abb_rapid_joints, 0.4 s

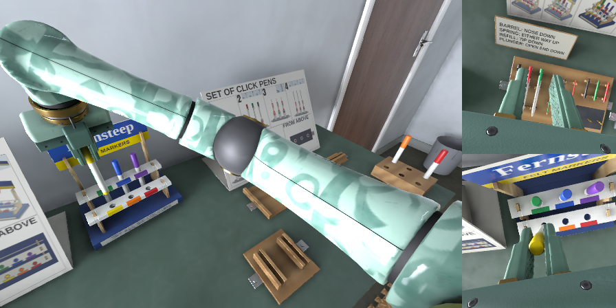R joints 98 0 -56 67 101 -133 95, 645 4 222, 33 4 -94, 14 -99 0, 13. L joints 105 100 -65 127 128 -107 62, 416 443 242, 42 0 -91, 0 -100 0, 26. Torso joints 206. Base. Head -33 37. Camera 200 -48 483, 67 -44 -60, -55 -84 0
T_ROB_R: MoveAbsJ [97.8,-0.3,-55.8,67.1,101.3,-132.8,95.0], vmax, fine, tool0;
T_ROB_R: g_MoveTo 12.8;
T_ROB_L: MoveAbsJ [104.6,99.8,-64.6,127.1,128.0,-107.1,62.4], vmax, fine, tool0;
T_ROB_L: g_MoveTo 26.2;
Set_torso [205.8];
Set_base [0.0,0.0,0.0];
Set_head [-33.4,36.6];

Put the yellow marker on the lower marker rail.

T_ROB_R: MoveAbsJ [96.3,0.5,-56.2,69.1,100.2,-131.8,95.8], vmax, fine, tool0;
T_ROB_R: g_MoveTo 0.0;
Set_head [-33.2,36.6];
